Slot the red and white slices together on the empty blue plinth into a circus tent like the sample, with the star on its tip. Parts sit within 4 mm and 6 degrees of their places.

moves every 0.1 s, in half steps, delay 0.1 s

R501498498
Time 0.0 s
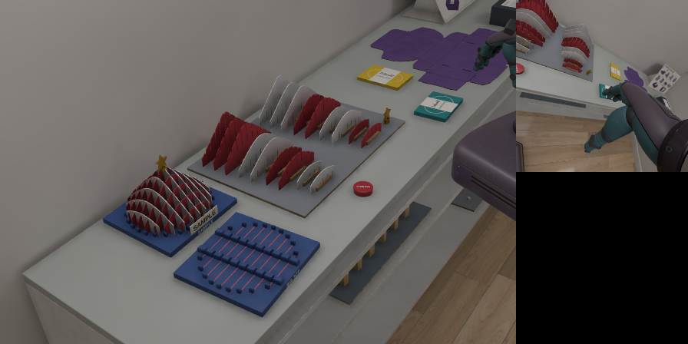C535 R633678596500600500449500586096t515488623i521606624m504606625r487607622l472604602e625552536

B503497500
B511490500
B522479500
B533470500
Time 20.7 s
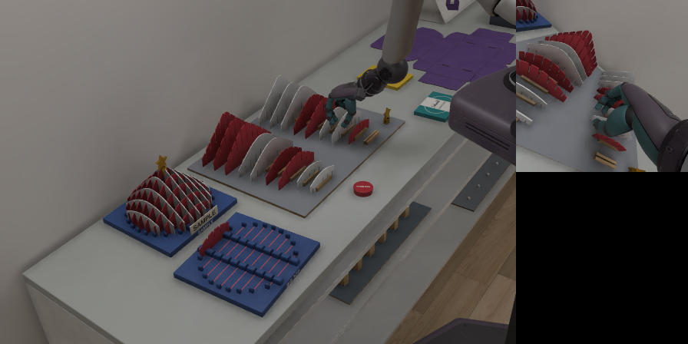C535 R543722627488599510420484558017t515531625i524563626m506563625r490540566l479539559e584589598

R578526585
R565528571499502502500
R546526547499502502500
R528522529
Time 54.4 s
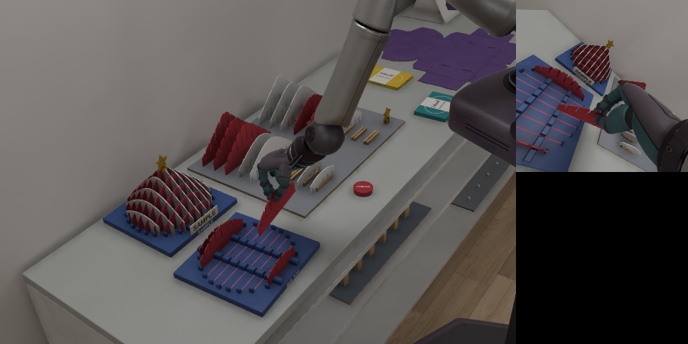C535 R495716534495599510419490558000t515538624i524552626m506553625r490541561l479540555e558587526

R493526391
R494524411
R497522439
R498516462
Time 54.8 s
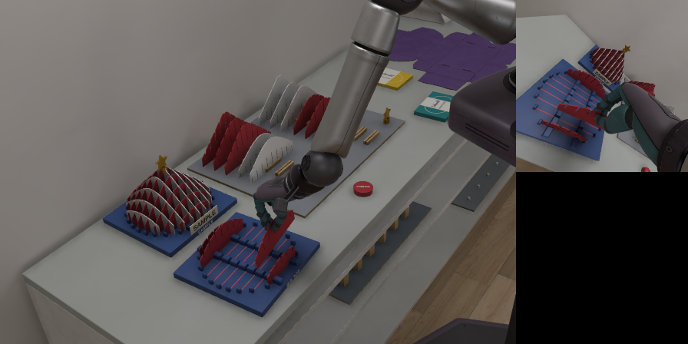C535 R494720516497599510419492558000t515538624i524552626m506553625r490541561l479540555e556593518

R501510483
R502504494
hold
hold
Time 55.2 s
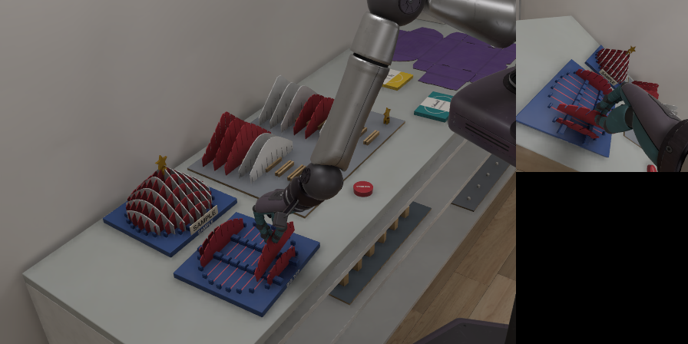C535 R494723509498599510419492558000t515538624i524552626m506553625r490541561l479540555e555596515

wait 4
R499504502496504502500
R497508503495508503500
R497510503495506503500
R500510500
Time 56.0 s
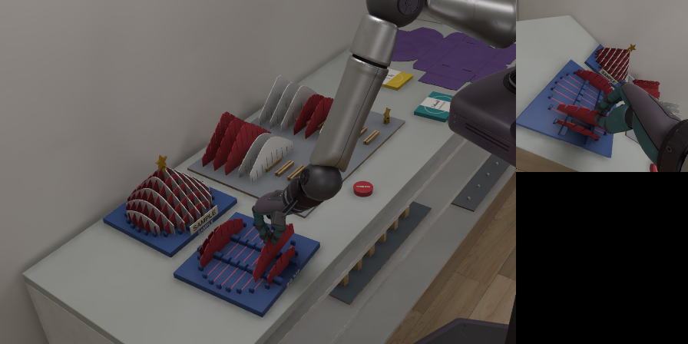C535 R493724509497600508421492560000t515538624i524552626m506553625r490541561l479540555e555597515

R501510498
R501512498
R500514497
R498514496
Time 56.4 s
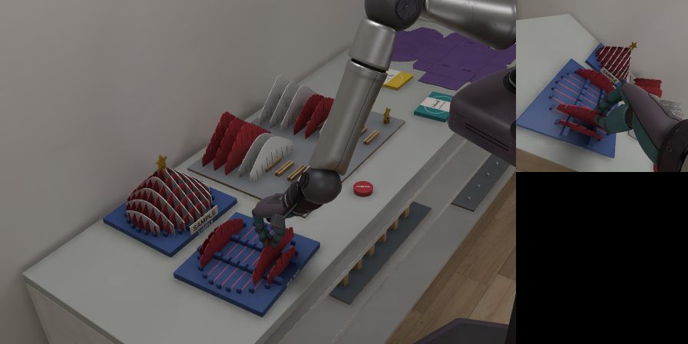C535 R493726509496600507421493561000t515538624i524552626m506553625r490541561l479540555e554599515

R499510492502500501500
R501506490503500503500
R501502490503500505500
R499502492
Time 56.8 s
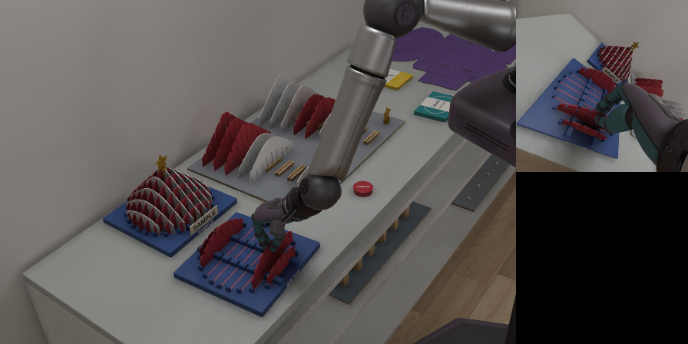C535 R492728508496600508421492561000t515538624i524552626m506553625r490541561l479540555e554601514

R503504497499500507500
R507506501496500507500
R509508505494500508500
R508508506492500506500e502502491
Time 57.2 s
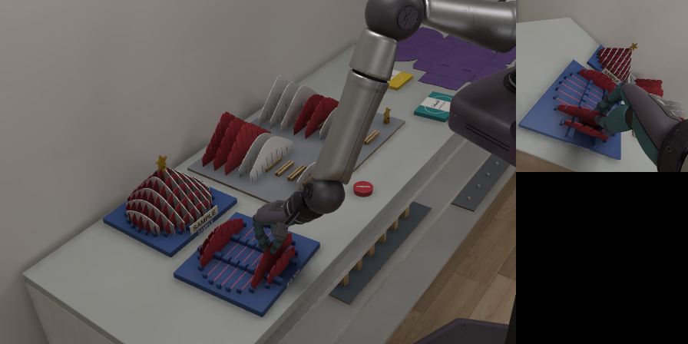C535 R492729508492599508422489561000t515539624i524552626m506554625r490541561l479540555e554602512

R506506505
Rt503504499l500500499
hold
hold
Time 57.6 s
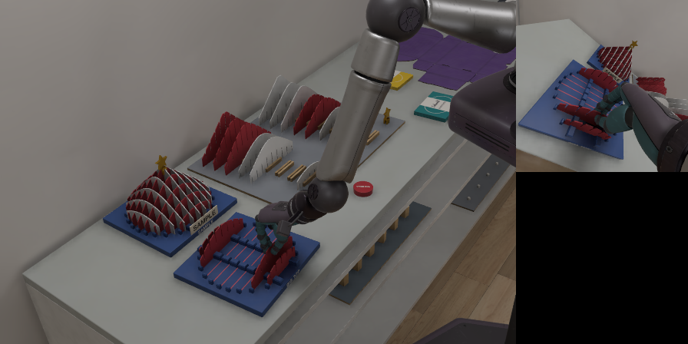C535 R493730508490599505422489561000t515539624i524552626m506554625r490541561l479540555e554602511

Rt501503499m500499500
Rt500501500i500499500
Rt500499500i500501500m500501500
Rt500497500i500504500m500503500
Rt500495500i501508501m500506500
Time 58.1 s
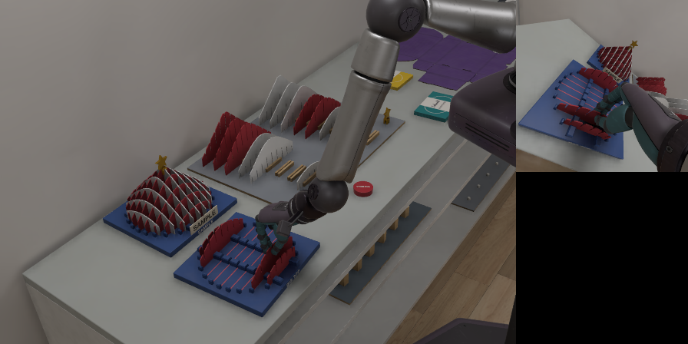C535 R493730508490599505422489561001t515537624i524552626m506554625r490541560l478540555e554602511

Rt500493500i500512500m500508500r500500502l500500502
Rt500496500i499507499r500499503l500499504
Rt500498500i499503499
Rr500500502
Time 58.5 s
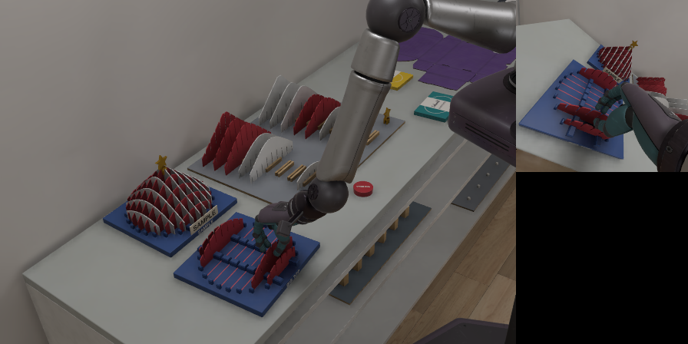C535 R493730508490599505422489561016t515531624i524563625m506562625r490540563l478540557e554602511

R502498501r500500502l501500501
Rl501500501
Rr500500502
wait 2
R503496500
R503486500
R503474503
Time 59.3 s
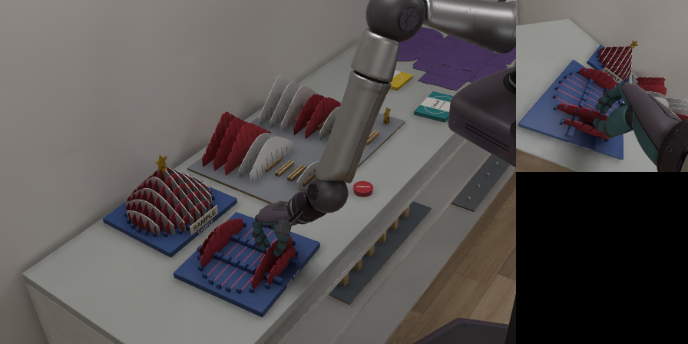C535 R493730508490599505422489561017t515531624i524563625m507563625r491540566l479539559e554602511

R503452508
R507434519
R513426543
R521430568502500501500
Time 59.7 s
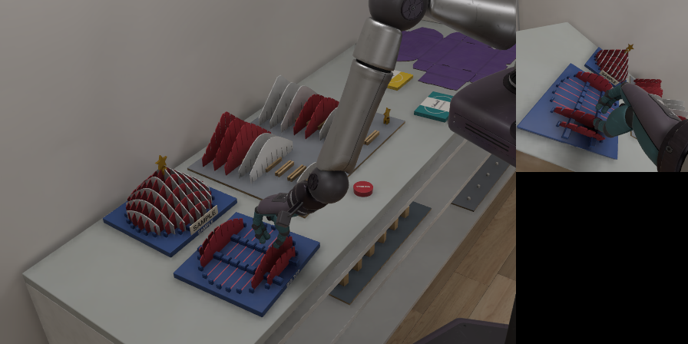C535 R493725509490599505422489561017t515531624i524563625m507563625r491540566l479539559e556596513

R526442596
R533456615
R534472629
R538484635
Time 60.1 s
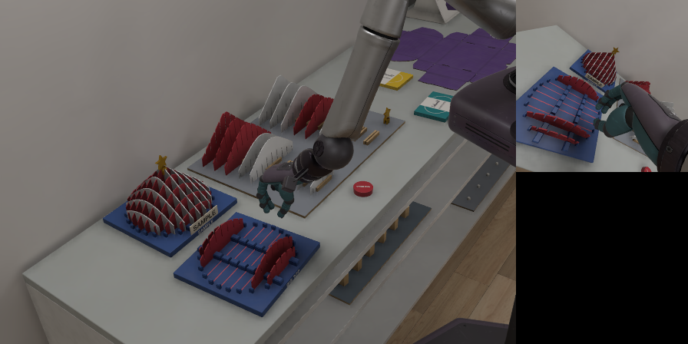C535 R497712523489599505422488561017t515531624i524563625m507563625r491540566l479539559e560584520

R539492636503500500500
R539496636
R539498636
R539498636502500501500
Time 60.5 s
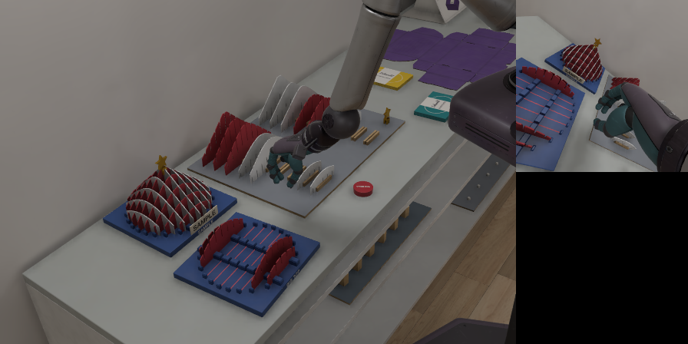C535 R503710547489599506422487561017t515531624i524563625m507563625r491540566l479539559e561580532

R538498635
R538498635
R539498633502500501500
R539496633
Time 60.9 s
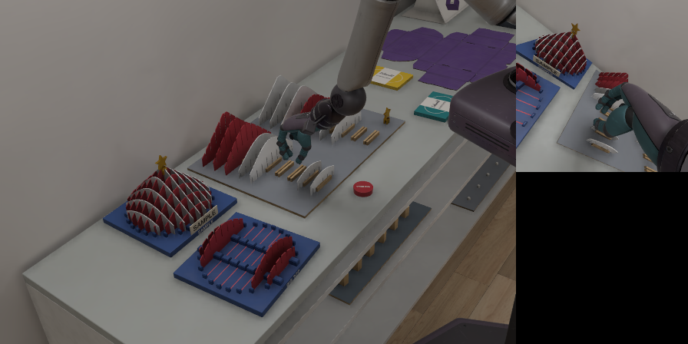C535 R509710571489599507422487561017t515531624i524563625m507563625r491540566l479539559e563578550

R539496633
R539496636502500501500
R539498636
R539498636502500501500
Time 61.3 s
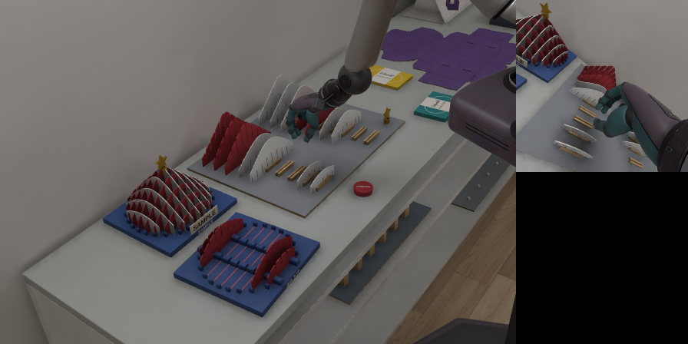C535 R515710594488599508422486561017t515531624i524563625m507563625r491540566l479539559e569579568

R539498633502500501500
R539496633
R539496633502500501500
R539498636502500501500
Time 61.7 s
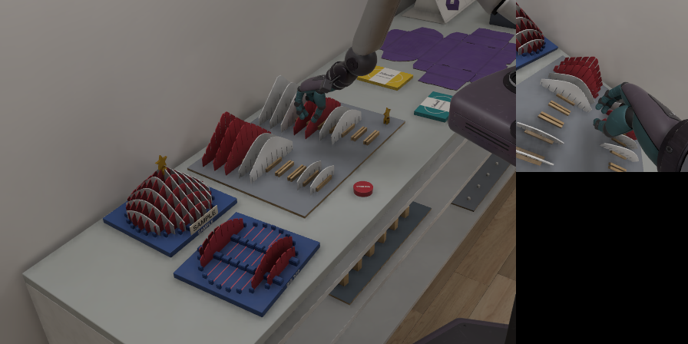C535 R521710617488599508422485560017t515531624i524563625m507563625r491540566l479539559e578580585

R539500636
R539502633502500501500
R539508630
R537516623502500501500
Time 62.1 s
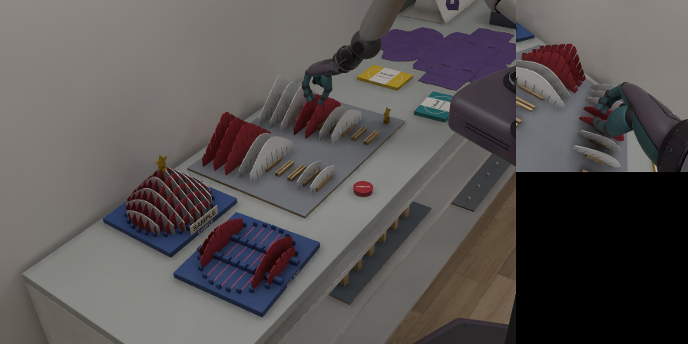C535 R527710641488599509422485560017t515531624i524563625m507563625r491540566l479539559e591585600

R531526605
R525534579
R515534547
R509528523502500501500
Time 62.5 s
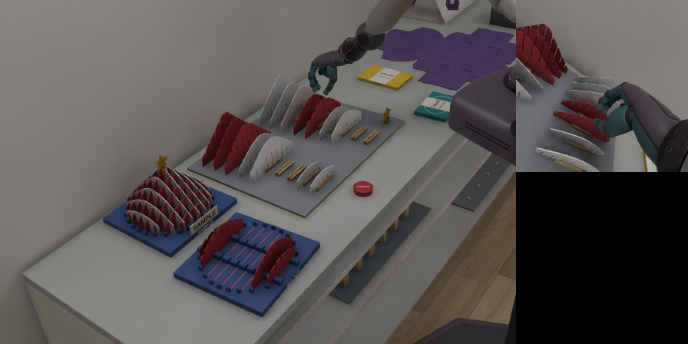C535 R532714658488599509421484560017t515531624i524563625m507563625r491540566l479539559e603595612

R503516508
hold
hold
R501500498
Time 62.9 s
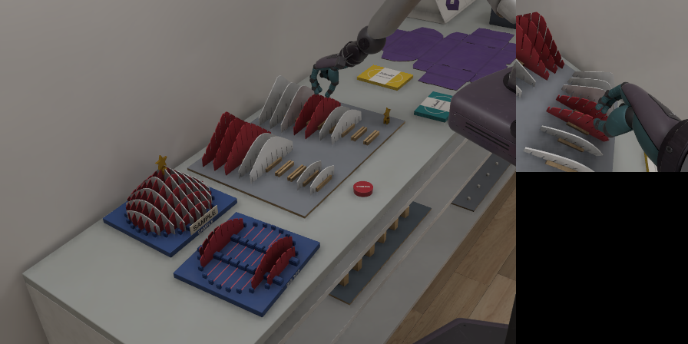C535 R533718663487599510421484560017t515531624i524563625m507563625r491540566l479539559e605600615

hold
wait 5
R503510497
R503522497502498501500
R503532497
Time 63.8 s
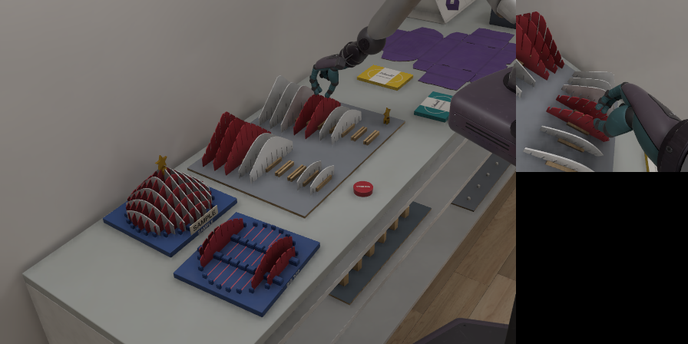C535 R533719663487599510422484560017t515531624i524563625m507563625r491540566l479539559e605600615

R501532498
R501526498
R501520498
hold
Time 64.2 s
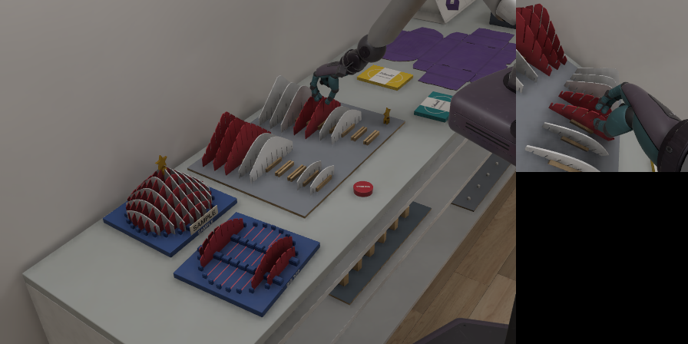C535 R533725663487599510421483559017t515531624i524563625m507563625r491540566l479539559e604605616

hold
hold
Rt500505500i500495500m500495500
hold
